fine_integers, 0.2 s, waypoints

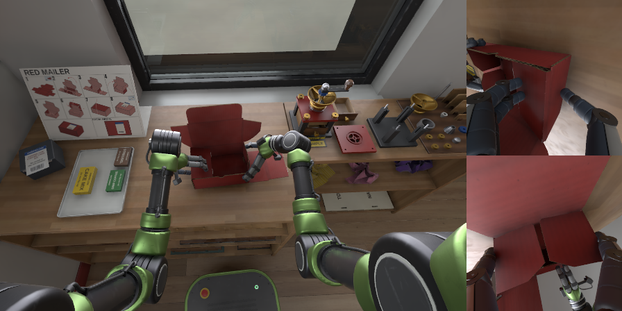R 562 -97 42, -11 75 -65, -98 4 21, 126, tips 0 -81 141, 12 80 143, -12 87 137. L 533 92 67, 15 -50 -85, 3 87 -50, 57, tips 0 34 146, 12 -42 147, -12 -38 146. Base. Camera 102 -7 819, 54 -6 -84, -10 -99 0
56206,-9679,4163,-16547,18865,9656,12610,0,-8146,14144,1152,8001,14315,-1151,8707,13738,53261,9180,6694,-215,28877,-7777,5706,0,3436,14551,1152,-4193,14652,-1151,-3768,14644,0,0,0

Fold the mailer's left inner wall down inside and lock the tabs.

56058,-9637,3872,-16531,18815,9607,12610,0,-4448,15142,1152,5055,15229,-1151,6427,14765,53020,9255,4882,-17,29675,-5632,5180,0,2937,14551,1151,-4107,14659,-1151,-3642,14652,-3,-3,0
